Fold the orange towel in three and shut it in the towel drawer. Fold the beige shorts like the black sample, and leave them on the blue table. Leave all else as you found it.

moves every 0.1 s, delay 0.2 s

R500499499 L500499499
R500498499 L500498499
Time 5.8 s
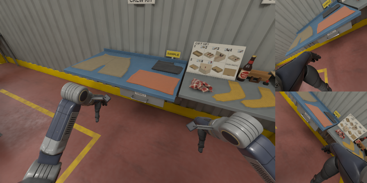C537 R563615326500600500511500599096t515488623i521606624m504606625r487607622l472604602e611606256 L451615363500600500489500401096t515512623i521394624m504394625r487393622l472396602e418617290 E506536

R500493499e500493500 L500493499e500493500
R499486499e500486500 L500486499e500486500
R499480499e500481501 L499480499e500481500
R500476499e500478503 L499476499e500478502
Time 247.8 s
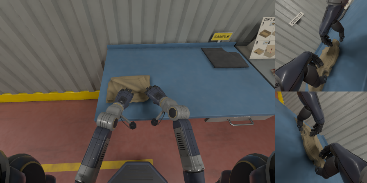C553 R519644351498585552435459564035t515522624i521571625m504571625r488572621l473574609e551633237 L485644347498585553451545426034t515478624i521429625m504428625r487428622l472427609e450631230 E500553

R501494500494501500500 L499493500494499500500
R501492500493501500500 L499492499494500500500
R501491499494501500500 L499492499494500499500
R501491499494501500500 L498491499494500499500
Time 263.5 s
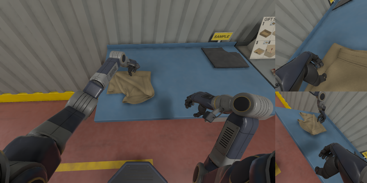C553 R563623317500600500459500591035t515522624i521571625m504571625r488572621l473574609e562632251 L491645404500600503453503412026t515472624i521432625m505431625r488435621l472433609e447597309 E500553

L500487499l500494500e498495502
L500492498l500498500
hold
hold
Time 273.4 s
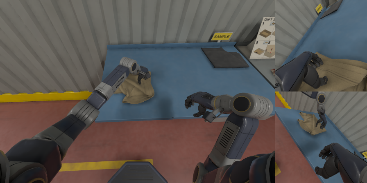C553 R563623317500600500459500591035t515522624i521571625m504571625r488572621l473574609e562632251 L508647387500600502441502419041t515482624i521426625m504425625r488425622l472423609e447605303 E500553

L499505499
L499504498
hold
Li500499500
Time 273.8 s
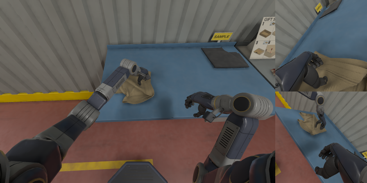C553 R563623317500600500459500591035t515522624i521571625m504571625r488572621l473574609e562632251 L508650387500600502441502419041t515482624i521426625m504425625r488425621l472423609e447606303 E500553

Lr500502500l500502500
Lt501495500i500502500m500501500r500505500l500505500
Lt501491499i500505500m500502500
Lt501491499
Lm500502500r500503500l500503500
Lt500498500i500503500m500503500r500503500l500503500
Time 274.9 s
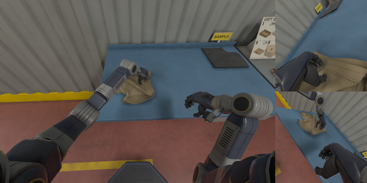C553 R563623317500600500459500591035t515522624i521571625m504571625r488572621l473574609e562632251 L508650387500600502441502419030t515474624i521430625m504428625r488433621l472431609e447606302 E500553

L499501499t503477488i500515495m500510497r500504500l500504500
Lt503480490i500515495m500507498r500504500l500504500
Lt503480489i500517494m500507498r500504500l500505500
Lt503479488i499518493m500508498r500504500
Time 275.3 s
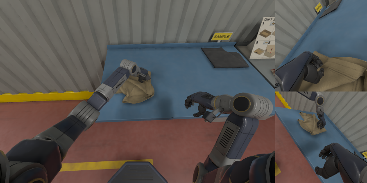C553 R563623317500600500459500591035t515522624i521571625m504571625r488572621l473574609e562632251 L508650387500600502441502419000t516454618i520440623m504438623r488436621l472434610e447606302 E500553

Lt503478488i499519493m501509498r500504500l501504500
Lt503477487r500503500
Lt503476487i498520492m501509497r500503500l500503500
Lt502475486i497520492
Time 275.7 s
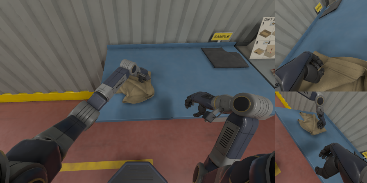C553 R563623317500600500459500591035t515522624i521571625m504571625r488572621l473574609e562632251 L508650387500600502441502419000t517454619i522441624m504441624r488442621l472440610e447606302 E500553

Li497521491m500510496r500502500l500502500
Lt503474485i499522491r500502500l500502500
Lm500510496
Li503523491
Lt503474485r500502500l500501500
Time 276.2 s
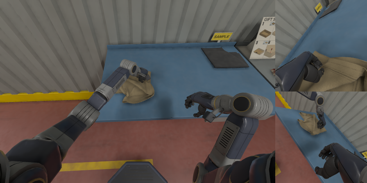C553 R563623317500600500459500591035t515522624i521571625m504571625r488572621l473574609e562632251 L508650387500600502441502419000t515454620i517440625m504442624r488445622l472443610e447606302 E500553

Lt502473485i498524490m501509497l500501500
Ll500502500
Lt502472483i497525489m501509496r499501500
Lr500502500l500502500
hold
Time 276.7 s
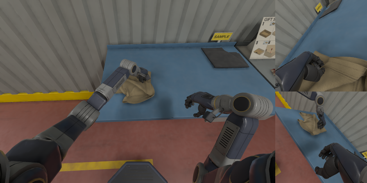C553 R563623317500600500459500591035t515522624i521571625m504571625r488572621l473574609e562632251 L508650387500600502441502419000t519454621i523440626m504445624r488447621l472445610e447606302 E500553

Li499526489r500501500
hold
Lt503472483
Lt503471483m500509496
hold
L499500499l501501500
L499498499t503470482i499527488r500501500
L499495499m501509495
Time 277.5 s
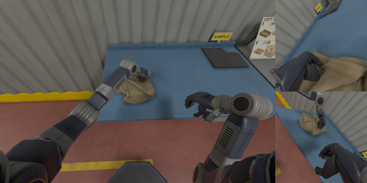C553 R563623317500600500459500591035t515522624i521571625m504571625r488572621l473574609e562632251 L508650387500600502441502419000t518453621i520440626m504446624r487449621l472447610e447606302 E500553

L499490499
L499487498i498528488m501509496r500501500l500501500
L499485497
L498484496
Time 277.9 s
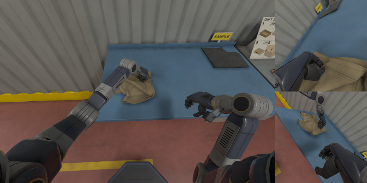C553 R563623317500600500459500591035t515522624i521571625m504571625r488572621l473574609e562632251 L508648387500600502441501419000t519453621i522440627m504448623r487450621l473448610e447606302 E500553

L497483496501500499500t503470481m501508496r500501500
L497484495502500499500i499529487
L496485494502500498500l500501500
L496486494502500498500t503469481
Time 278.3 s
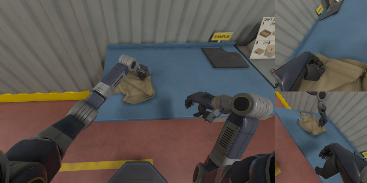C553 R563623317500600500459500591035t515522624i521571625m504571625r488572621l473574609e562632251 L507641386501600503441502419000t518453621i521440627m503449624r487451622l473449610e445606303 E500553

L495487493502500499500e491502498
L495489492502500499500
L495490493502500498500i499529487
L496492494
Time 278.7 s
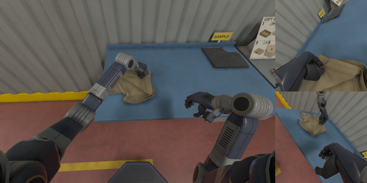C553 R563623317500600500459500591035t515522624i521571625m504571625r488572621l473574609e562632251 L506635384503600506441506419000t518453621i520440627m503449624r487451622l473450610e442607301 E500553

L496494495501500499500
L498496496
hold
hold
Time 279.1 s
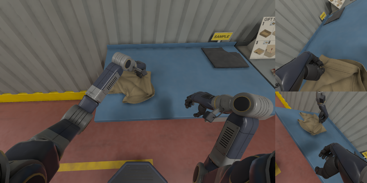C553 R563623317500600500459500591035t515522624i521571625m504571625r488572621l473574609e562632251 L504632381505600508441510420000t518453622i521440627m503449624r487451622l473450610e440609299 E500553

L499499499
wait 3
L499499498501500500500
L497498496502500499500
L495497494502500498500
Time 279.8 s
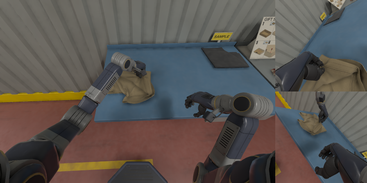C553 R563623317500600500459500591035t515522624i521571625m504571625r488572621l473574609e562632251 L504632381505600508441510420000t518453622i521440627m503449624r487451622l473450610e439609299 E500553

L494496493502500498500
L494496492503500498500
L493497491503500497500
L492498490503500496500
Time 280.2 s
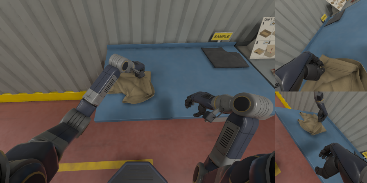C553 R563623317500600500459500591035t515522624i521571625m504571625r488572621l473574609e562632251 L502631379507599511441513420000t518453622i521440627m503449624r487451622l473450610e438611296 E500553

L491497489504500496500
L490498489504500497500
L490499488504500496500
L490500487505500496500
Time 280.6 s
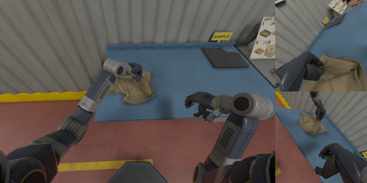C553 R563623317500600500459500591035t515522624i521571625m504571625r488572621l473574609e562632251 L499630376512598516442521421000t518453622i521440627m503449624r487451622l473450610e435616290 E500553

L489501486505500496500
L488504486505500496500
L488505486505500495500
L489506486505500495500
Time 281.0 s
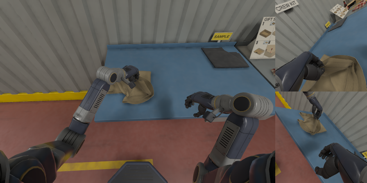C553 R563623317500600500459500591035t515522624i521571625m504571625r488572621l473574609e562632251 L495630371518596523444529423000t518453621i521440627m503449624r487451622l473450610e433622281 E500553

L489507486506500496500
L490507487506500496500
L491507488505500496500
L491508489504500497500
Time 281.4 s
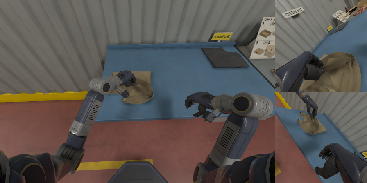C553 R563623317500600500459500591035t515522624i521571625m504571625r488572621l473574609e563632251 L490632365525592531446540426000t518453621i521440627m503449624r487451622l473450610e434628267 E500553

L492509490504500497500
L493510490504500497500
L493510491503500497500
L494510492503500498500
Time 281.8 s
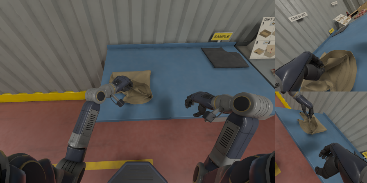C553 R563623317500600500459500591035t515522624i521571625m504571625r488572621l473574609e563632251 L487636361529588538449548429000t518452621i521440627m503449624r487451622l473450610e437632256 E500553

L495511493503501498500
L495509494502500498500
L496508495502500498500
L497506496
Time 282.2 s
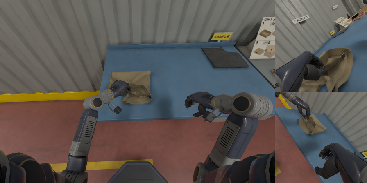C553 R563623317500600500459500591035t515522624i521571625m504571625r488572621l473574609e563632251 L484641358533585542450553431000t518452621i521440627m503449624r487451622l473450610e441633248 E500553

L498505497501500499500
L498502498
hold
hold
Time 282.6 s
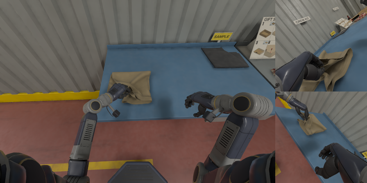C553 R563623318500600500459500591035t515522624i521571625m504571625r488572621l473574609e563632251 L483644357535583544451556433000t518452621i521440627m503449624r487451622l473450610e443633244 E500553

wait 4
L499500498
L498500496
L497500494
L496500494
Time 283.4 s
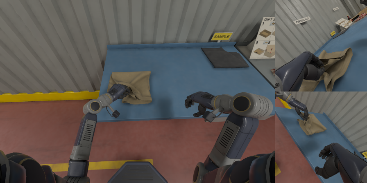C553 R563623317500600500459500591035t515522624i521571625m504571625r488572621l473574609e563632251 L483644357535583544452556433000t518452621i521440627m503449624r487451622l473450610e443633244 E500553

L496501494
L496501493
L496500494
L497500496
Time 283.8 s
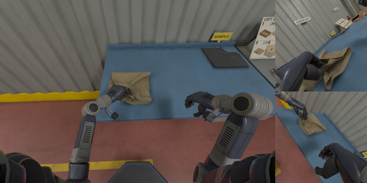C553 R563623318500600500459500591035t515522624i521571625m504571625r488572621l473574609e563632251 L482644355535583544452556433000t518452621i521440627m503449624r487451622l473450610e445633241 E500553

hold
hold
hold
L499499498t502474485i498526489m501506497r500498500l499498500
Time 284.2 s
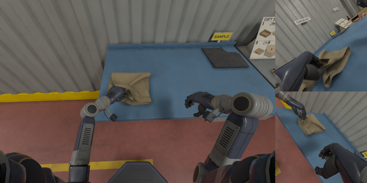C553 R563623318500600500459500591035t515522624i521571625m504571625r488572621l473574609e563632251 L481645353535583544452556433000t518452621i521440627m503449624r487451622l473450610e447633240 E500553

L499498498t499492495i499513494m501496499r499491501l499492500
L499498498t497515502i499496498m501486501r500483501l498484501
L499498498t496523503i498490499m500483502r500481501l500484500
L498498497t497526503i499490499m500484502r501488499l501490500
L498498497t499515502i500493500m500493501r500494499l501493499
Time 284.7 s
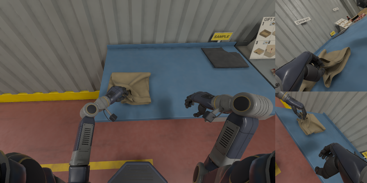C553 R563623318500600500459500591035t515522624i521571625m504571625r488572621l473574609e563632251 L480644353535583544452556433004t517458622i521439625m504440624r487439622l471438610e447633240 E500553

L498498497t500504501i500499500m500498500
L498497497t500499500m500501500
L497497496
L497498496
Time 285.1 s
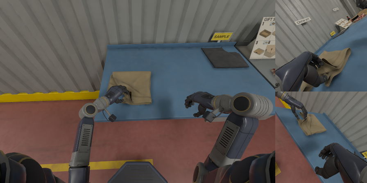C553 R563623318500600500459500591035t515522624i521571625m504571625r488572621l473574609e563632251 L480644352535583544452556433032t515477625i521430625m504430626r487430622l472429609e447633239 E500553

L498498496
L498498496
L497498495
L496497495
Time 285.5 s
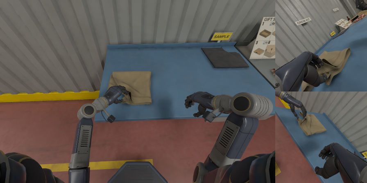C553 R563623318500600500459500591035t515522624i521571625m504571625r488572621l473574609e563632251 L479643351535583544452556433030t515476624i521431626m504430626r487430622l472429609e448633238 E500553

L496497494
L495497493
L495497493
L495497493
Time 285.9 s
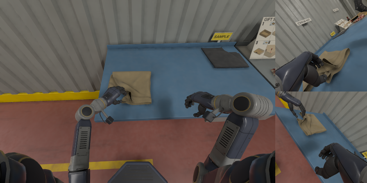C553 R563623318500600500459500591035t515522624i521571625m504571625r488572621l473574609e563632251 L477642348535583544452556433030t515476624i521431626m504430626r487430622l472429609e450632236 E500553

L495497494
L496496494498500501500
L498494495496500504500
L498493497494500506500
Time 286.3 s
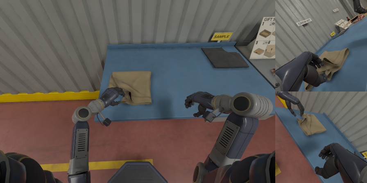C553 R563623318500600500459500591035t515522624i521571625m504571625r488572621l473574609e563632251 L475641346535583543452555432030t515476624i521431626m504430626r487430622l472429609e452632234 E500553

L498491497492500506500
L498490497492500506500
L498489498492500506500
L499487498492500506500
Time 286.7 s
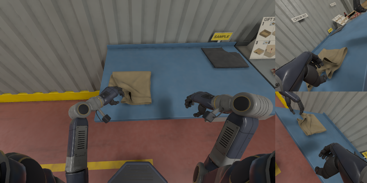C553 R563623318500600500459500591035t515522624i521571625m504571625r488572621l473574609e563632251 L474638344527590535447544427030t515476624i521431626m504430626r487430622l472429609e449633238 E500553

L499487498492500506500
L499487499493500506500
L500492499496500504500
hold
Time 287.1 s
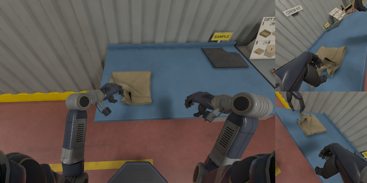C553 R563623318500600500459500591035t515522624i521571625m504571625r488572621l473574609e563632251 L473633344519595524444530423030t515476624i521431626m504430626r487430622l472429609e442633247 E500553

hold
hold
L502498501499501500500t500502500i500498500m500498500r500498500l501497500
L504497504498502501500
L506497506498503502500e486495519
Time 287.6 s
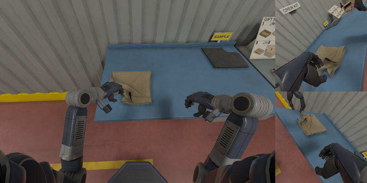C553 R563623318500600500459500591035t515522624i521571625m504571625r488572621l473574609e563632251 L473632343516596522443527422030t515476624i521431626m504430626r487430622l472429609e439632251 E500553

L508496508498504503500
L509495509497504503500
L511495509496505503500
L511496510496505504500
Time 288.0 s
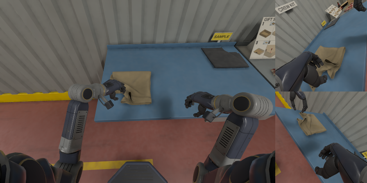C553 R563623318500600500459500591035t515522624i521571625m504571625r488572621l473574609e563632251 L476630346514597518439523424034t515478624i521429626m504429626r487428622l473426609e434631258 E500553

L511497511496506505500
L511498510495507505500
L511498509495506504500
L510500509496506504500
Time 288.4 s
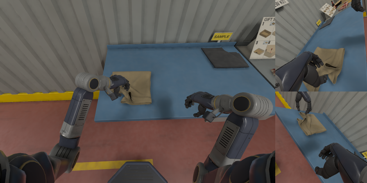C553 R563623317500600500459500591035t515522624i521571625m504571625r488572621l473574609e563632251 L480629351509599510432514428034t515478624i521429626m504429626r487428622l473426609e429626271 E500553

L510502508497506504500
L509506506497505503500
L507510504497504502500
L504511503499502502500
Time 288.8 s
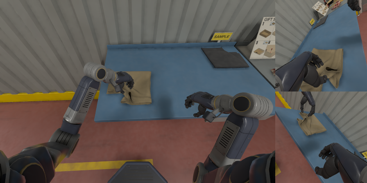C553 R563623317500600500459500591035t515522624i521571625m504571625r488572621l473574609e562632251 L485629355503600503425504434034t515478624i521429626m504429626r487428622l473426609e428620282 E500553

L501511501500501501500
L500511499
L499510499500500500500
L499509499
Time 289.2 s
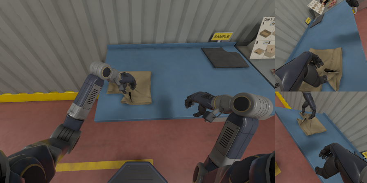C553 R563623317500600500459500591035t515522624i521571625m504571625r488572621l473574609e562632251 L487634356500600500422500437034t515478624i521429626m504428626r487428622l473426609e429619284 E500553

L500507500
L500506500
L500505499
hold
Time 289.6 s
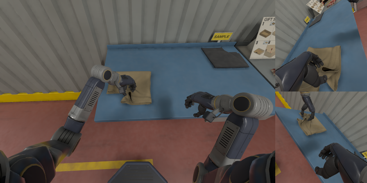C553 R563623317500600500459500591035t515522624i521571625m504571625r488572621l473574609e562632251 L487638356500600500422500437034t515478624i521429626m504428626r487428622l473426609e429620283 E500553

hold
hold
Lt500495500i500506500m500506500r500505500l500505500
hold
Lt500495500i500506500m500506500r500505500
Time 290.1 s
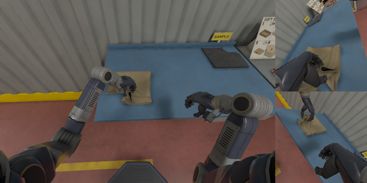C553 R563623317500600500459500591035t515522624i521571625m504571625r488572621l473574609e562632251 L487640356500600500422500437034t515478624i521429626m504428626r487428622l473426609e429621282 E500553

Lt500496500i500506500m500506500r500505500l500505500
Lt500496500i500506500m500506500r500505500l500505500
Lt500496500i500506500m500506500r500505500l500505500
Lt500496500i500507500m500506500r500505500l500505500
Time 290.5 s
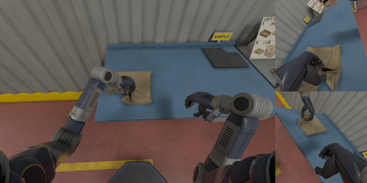C553 R563623317500600500459500591035t515522624i521571625m504571625r488572621l473574609e562632251 L487640356500600500422500437021t515472624i521436626m504436626r487434622l473431609e429621282 E500553

Lt500496500i500506500m500506500r500505500l500505500
Lt500496500i500507499m500506499r500505500l500505500
Lt500495500i500507499m500506499r500505500l500505500
Lt500495500i500506499m500506499r500505500l500505500
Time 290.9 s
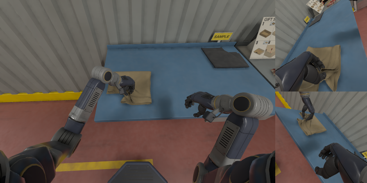C553 R563623317500600500459500591035t515522624i521571625m504571625r488572621l473574609e562632251 L487640356500600500422500437009t515468624i521444626m504443626r487441622l473438609e429621282 E500553

Lt500495500i500505499m500505500r500506500l500505500
Lt500493500m500505500r500506500l500505500
Lt500496499i500502499m500501499r500506500l500507500
Lt501479493i498511496m501507497
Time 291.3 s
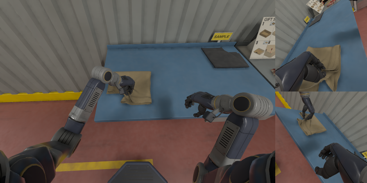C553 R563623317500600500459500591035t515522624i521571625m504571625r488572621l473574609e562632251 L487640356500600500422500437001t515465625i521449626m504449626r487447622l472444609e429621282 E500553

Lt504464483i497520491m501511494
Lt506455475i497526487m502515492
hold
hold
